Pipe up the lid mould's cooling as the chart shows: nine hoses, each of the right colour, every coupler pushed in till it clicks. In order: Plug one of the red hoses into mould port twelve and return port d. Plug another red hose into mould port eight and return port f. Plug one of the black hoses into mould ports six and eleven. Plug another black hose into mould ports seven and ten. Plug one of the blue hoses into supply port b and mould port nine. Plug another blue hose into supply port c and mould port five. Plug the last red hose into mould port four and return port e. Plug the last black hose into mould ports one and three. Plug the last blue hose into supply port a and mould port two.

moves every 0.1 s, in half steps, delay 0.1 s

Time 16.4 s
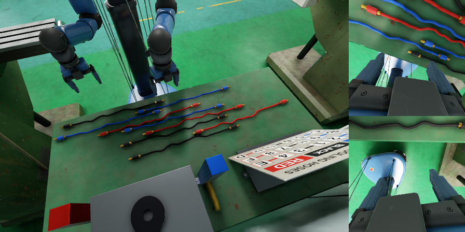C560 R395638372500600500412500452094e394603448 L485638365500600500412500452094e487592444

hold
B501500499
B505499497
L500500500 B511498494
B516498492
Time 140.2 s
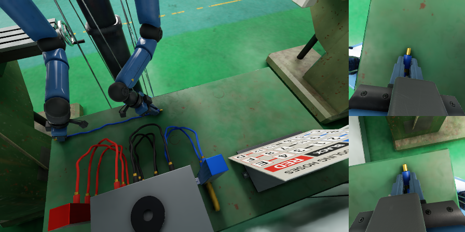C560 R362665319452587486471500596015e364603402 L471665352548587515530500405016e470604418

R501460502 L497460499492500498500
R501452502 L497448499487500495500
R503460501 L499458498487500495500
R503476501 L499474498488500496500
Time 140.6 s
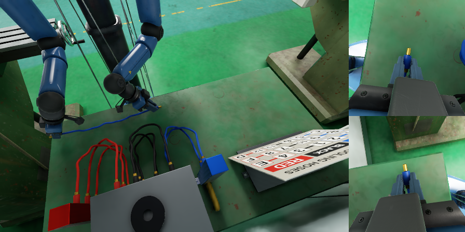C560 R362656319452587485471500596015e363603403 L471656352550586507530491405016e471604422

R500490500 L499488498
R500496500
L500500500
R500500500
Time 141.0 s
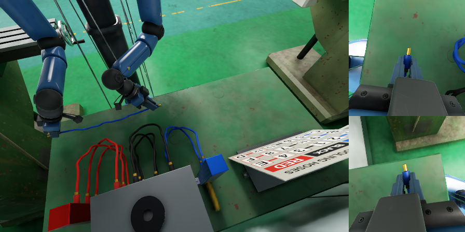C560 R362655319452587486471500596015e363603403 L471654352551586505529488405016e472604423

R502498499 L502498499
R508492494500494500500 L508492494500506500500
R519482489500486500500 L517486486502512499500
R535470481500478500500 L530478473503522498500
R551460472500472500500 L541468460503530498500
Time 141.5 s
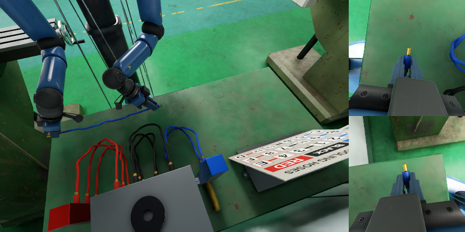C560 R365652317453587482464500593015e363603401 L473652349552586502523489403016e472604423

R565456470500466500500 L546468454503534498500
R575456471500464500500 L547470451503536498500
R580458472500464500500 L544472448502538499500
R584458474500464500500 L542474447501538497500
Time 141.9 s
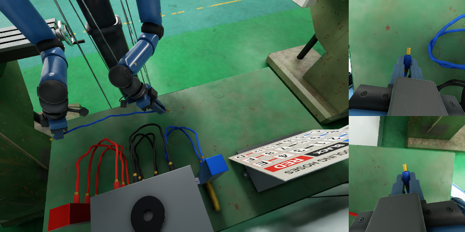C560 R380642311459586470441500581015e364604395 L484645339552585491497492400015e471604422

R585460476502464499500 L540476449501536497500
R585462476502464499500 L539478447502538499500
R587462475500464500500 L539478447502538499500
R587464475500464500500 L537478448502536499500
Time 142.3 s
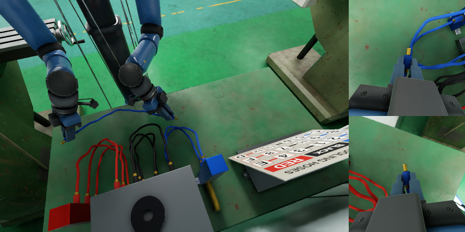C560 R400634305469586460421499561015e370604387 L493640327548585478468493406015e471604419

R590464472502464499500 L537476448502536499500
R593464470502464499500 L536476449503538498500
R595462469500464500500 L536478449503536498500
R597464468499464498500 L534478450502536499500
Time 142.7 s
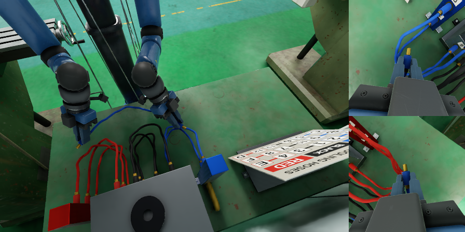C560 R420626299480587454407498537016e380602378 L501635316541585467442496418015e472604412

R600468466499466498500 L533478453502534499500
R601470463499466498500 L530480455502532499500
R601474463501468497500 L530480458502532499500
R601480463501468497500 L530480458502532499500
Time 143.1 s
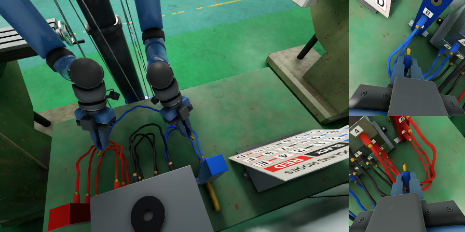C560 R442619291493586450401499511016e393598368 L508631305532585458423497436015e475602404

R601492463499468498500 L530482458502530499500
R599502464501468497500 L530482458502530499500
R591516467502470499500 L527482462502530499500
R581526469502472499500 L524482464502526499500
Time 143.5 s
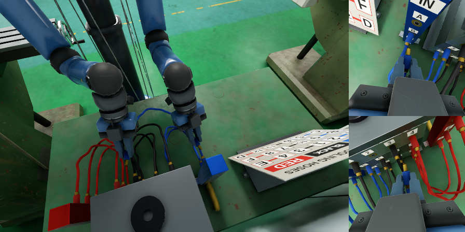C560 R465618282506587450401500487016e404591359 L515627296522586453410499456015e480600395

R562528477501478497500 L518486473500520500500
R541526486501484497500 L512490482500516500500
R522518493 L507494488
R509508496500496500500 L502496496500504500500
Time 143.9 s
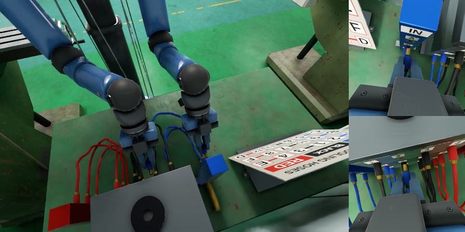C560 R477624278514587453404500472016e409587356 L519624290515586451405500470015e483598390

hold
L500498500
hold
hold
R501500497 L501500497
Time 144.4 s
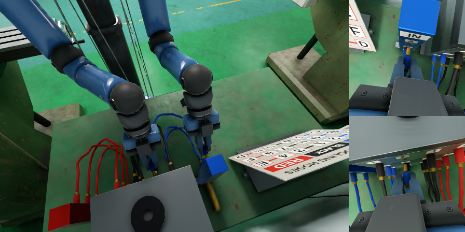C560 R478625277514587453404500471016e409587356 L519624290514586451404499471015e483598390

R501500494 L501498494502500499500
R500498490 L503498491
R501500487 L503500486
R503500483 L505500482
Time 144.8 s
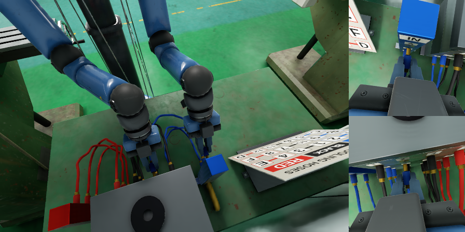C560 R478624276514587453404500471016e410586354 L520624288515586452404500471015e484597388

R508498480 L507498478
R509498474 L508500473
R509500467499500498500 L511500466
R511500463 L511500463
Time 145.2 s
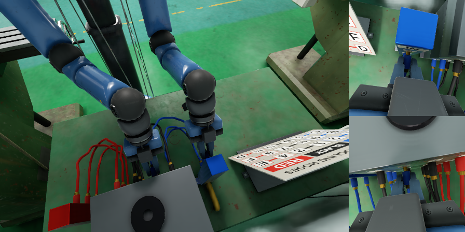C560 R479624272514587454404500471016e412582351 L521624285515587453404500471015e485594383

R513500459 L515500458496500498500
R513500459 L513500462
R511500466 L513500462
hold
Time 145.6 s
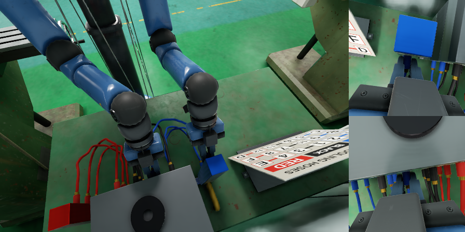C560 R480625271513588455404500471016e414580349 L521624284514588454404500471015e486593381

hold
R509500474 L511500473
R504500485 L508500483
R501500497 L502500496
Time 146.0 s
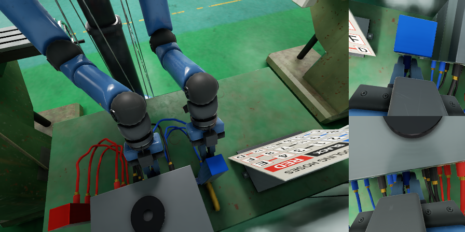C560 R480625271514588455404500471016e413581350 L521624284514588454404500471015e486594382

R497500507 L499500506
R496500508 L497500507
L497498507
hold
